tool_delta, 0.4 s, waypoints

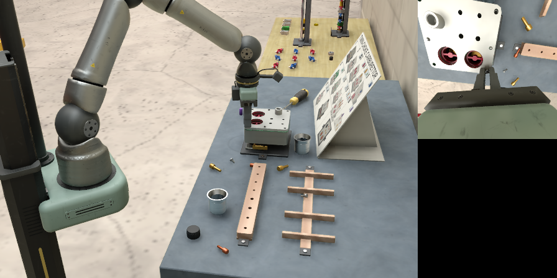R 90 645 1323, 0 100 1, 2 1 -100, 9. Base. Camera 746, -2 47 88, 100 4 0

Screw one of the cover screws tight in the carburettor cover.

R500500498499500500515 B500500500
